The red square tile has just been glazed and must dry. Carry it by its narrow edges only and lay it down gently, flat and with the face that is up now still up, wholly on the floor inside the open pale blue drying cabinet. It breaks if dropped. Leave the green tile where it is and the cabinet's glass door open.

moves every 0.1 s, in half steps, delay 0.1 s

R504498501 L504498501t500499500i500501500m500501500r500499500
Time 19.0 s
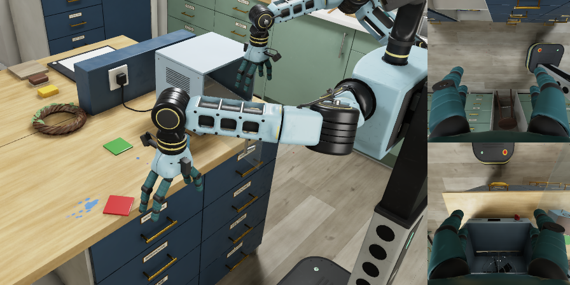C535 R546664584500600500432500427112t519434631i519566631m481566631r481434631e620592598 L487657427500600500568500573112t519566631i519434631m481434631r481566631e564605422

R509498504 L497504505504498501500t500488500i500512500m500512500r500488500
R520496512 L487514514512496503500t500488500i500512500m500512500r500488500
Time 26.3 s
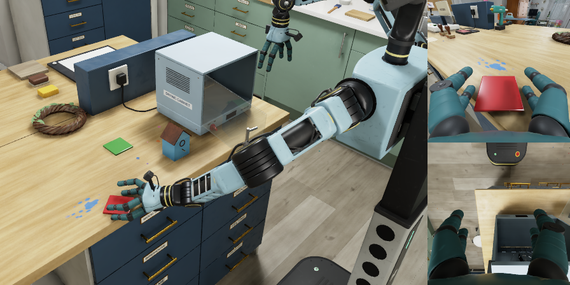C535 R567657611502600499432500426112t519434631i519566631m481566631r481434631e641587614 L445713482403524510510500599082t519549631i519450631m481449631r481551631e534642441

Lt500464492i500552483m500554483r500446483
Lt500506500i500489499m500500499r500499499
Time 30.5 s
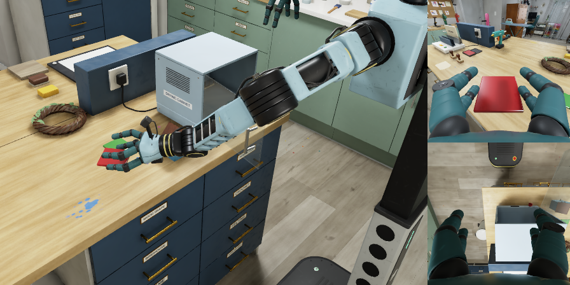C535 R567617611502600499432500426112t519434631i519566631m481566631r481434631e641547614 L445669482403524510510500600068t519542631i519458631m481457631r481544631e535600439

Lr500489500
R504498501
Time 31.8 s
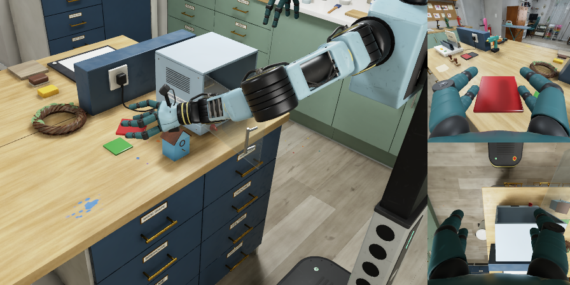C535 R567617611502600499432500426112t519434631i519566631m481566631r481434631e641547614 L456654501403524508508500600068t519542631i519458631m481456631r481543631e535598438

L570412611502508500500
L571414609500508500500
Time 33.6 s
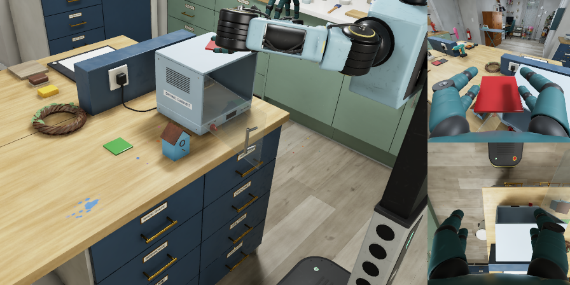C535 R567617611502600499432500426112t519434631i519566631m481566631r481434631e642547614 L516623568406523525526500597068t519542631i519458631m481457631r481543631e521587496

L592604547500506500500m500514499e557500633
L586612547500508500500e562528620
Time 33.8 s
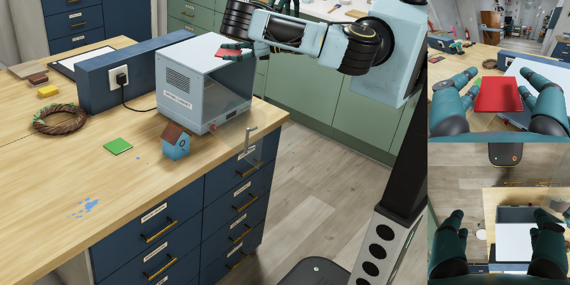C535 R567617611502600499432500426112t519434631i519566631m481566631r481434631e642547614 L523631572406523527527500596068t519542631i519458631m481457631r481543631e524586507

L577616551498510498500
L565620557498510498500
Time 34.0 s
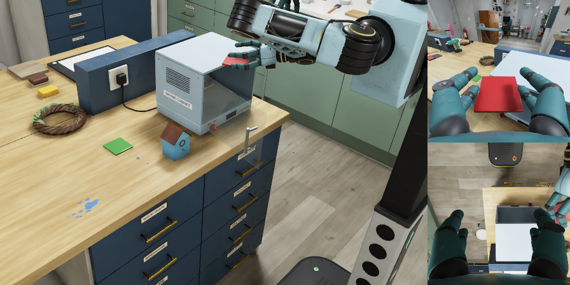C535 R567617611502600499432500426112t519434631i519566631m481566631r481434631e641547614 L530640576407523528529500596068t519542631i519458631m481457631r481543631e529587517

L550624564500512498500
L534626571500514498500r500484499
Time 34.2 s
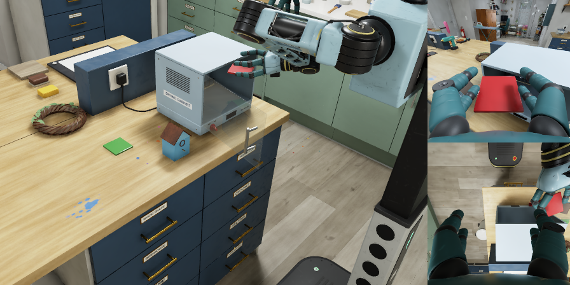C535 R567617611502600499432500426112t519434631i519566631m481566631r481434631e641547614 L535649581407523530531500595068t519542631i519458631m481457631r481543631e534592524

L514622577500518498500
L496618583500520498500m500515499
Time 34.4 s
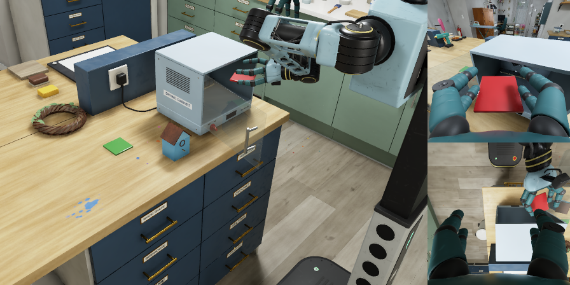C535 R567617611502600499432500426112t519434631i519566631m481566631r481434631e641547614 L537659587408523533534500594068t519542631i519458631m481457631r481543631e539599529

L477612589498522498500
L460606592500524498500e535578499
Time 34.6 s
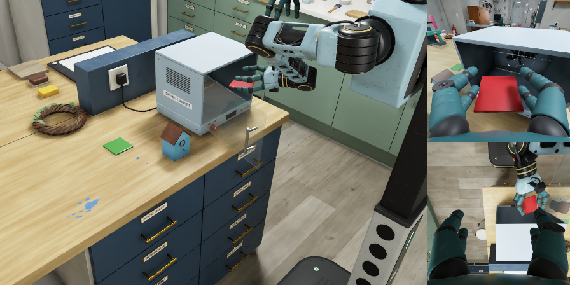C535 R567617611502600499432500426112t519434631i519566631m481566631r481434631e641547614 L537668593410523537538500592068t519542631i519458631m481457631r481543631e544605532

L447598593500528498500e527588481
L438592589500530498500e524590473
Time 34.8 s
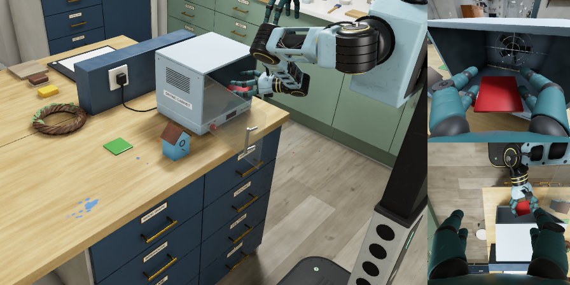C535 R567617611501600499432500426112t519434631i519566631m481566631r481434631e641547614 L534677601412523542543500590068t519542631i519458631m481457631r481543631e548610534

L436582580498532498500e528580473
L438574570498534500500e533568480
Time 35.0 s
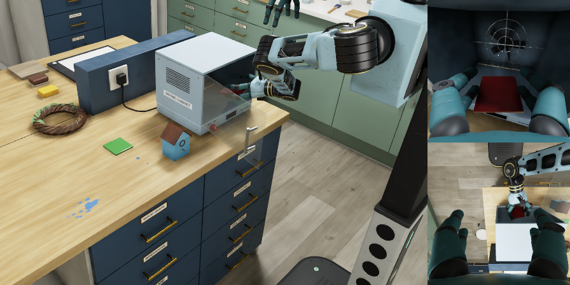C535 R567617611501600499432500426112t519434631i519566631m481566631r481434631e642547614 L530684609415523548549499587068t519542631i519458631m481457631r481543631e550618532

L445560558498532500500r500483500e534554485
L455550546498530500500e533546489
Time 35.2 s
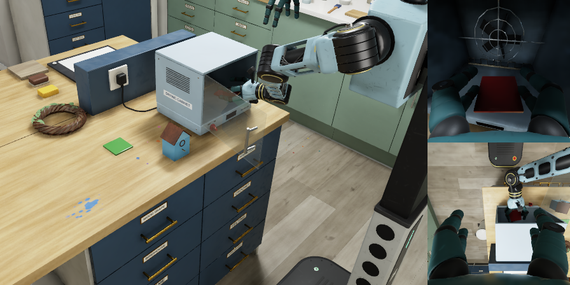C535 R567617611501600499432500426112t519434631i519566631m481566631r481434631e642547614 L525689615420523555556499583068t519542631i519458631m481457631r481543631e553624531

L465536531498524500500e528534492
L475526519498520500500r500483499e520526492
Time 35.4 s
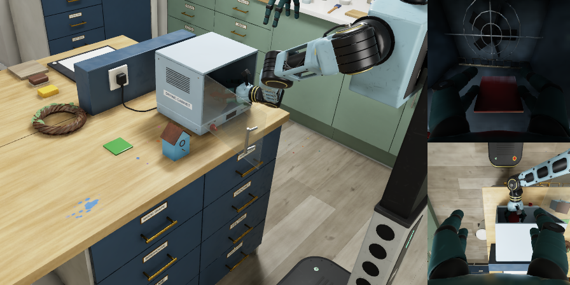C535 R567617611502600499432500426112t519434631i519566631m481566631r481434631e642547614 L522693619424523560562499578068t519542631i519458631m481457631r481543632e556628530

L484514509m500516499
L489508502
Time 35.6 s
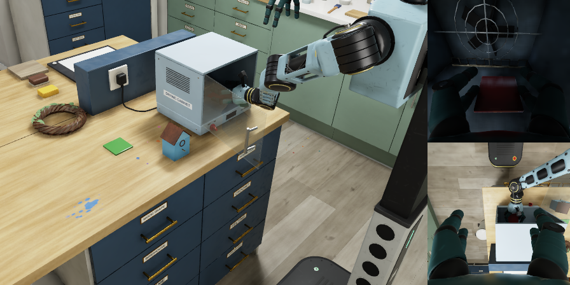C535 R567617611502600498432500426112t519434631i519566631m481566631r481434631e642547614 L520695621427523564566500575068t519542631i519458631m481457631r481543632e558630529

hold
Lm500516498r500483498
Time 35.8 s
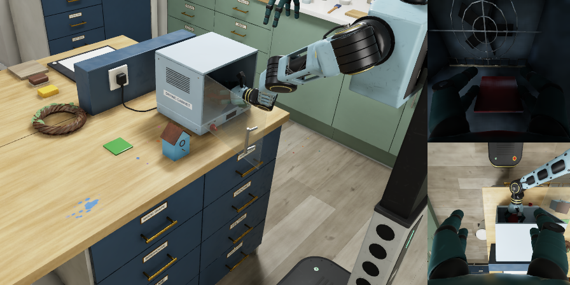C535 R567617611502600498432500426112t519434631i519566631m481566631r481434631e642547614 L519696621428524565567500574068t519542631i519458631m481457631r481543632e559631529

hold
hold
Lm500517499
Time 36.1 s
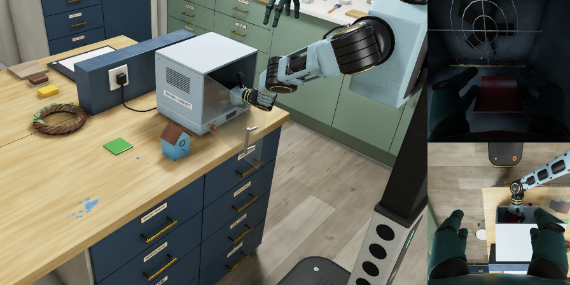C535 R567617611502600498432500426112t519434631i519566631m481566631r481434631e642547614 L519696622428524565567500574068t519542631i519458631m481456631r481542631e559631529

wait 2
L499498494
Lm500518499
hold
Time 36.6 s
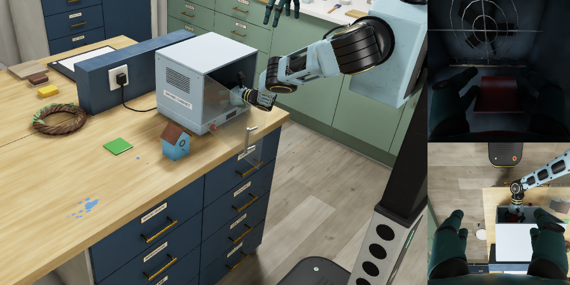C535 R567617611502600498432500426112t519434631i519566631m481566631r481434631e642547614 L519696621428524565567500574068t519542631i519458631m481457631r481542631e559631529

L501496496
hold
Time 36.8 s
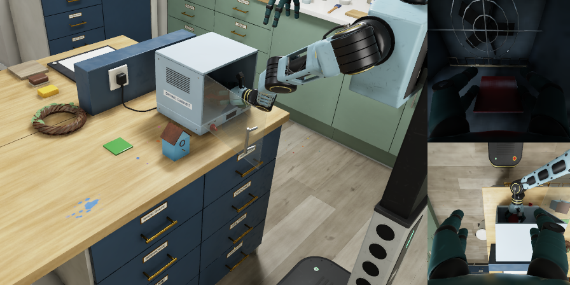C535 R567617611502600498432500426112t519434631i519566631m481566631r481434631e642547614 L519696621428524566567500574068t519542631i519458631m481457631r481542631e558631529

hold
Lm500519499
L501500496
L501502496
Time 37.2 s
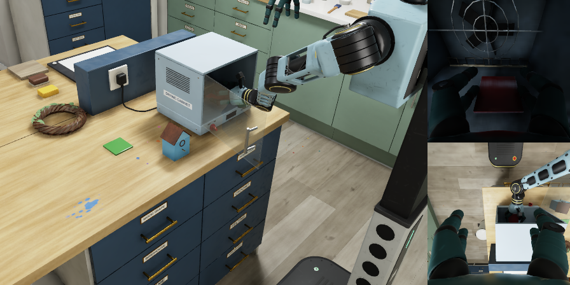C535 R567617611502600498432500426112t519434631i519566631m481566631r481434631e642547614 L519696621428524565567500574068t519542631i519458631m481457631r481543631e558631529

L503506497r500483498
L502508498
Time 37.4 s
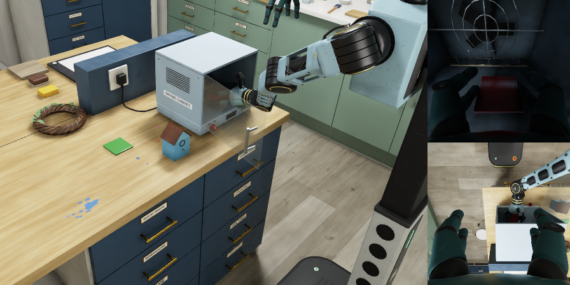C535 R567617611502600498432500426112t519434631i519566631m481566631r481434631e642547614 L519697621428524565567500574068t519542631i519458631m481457631r481543631e558631529

L502508498m500519499
L501508496
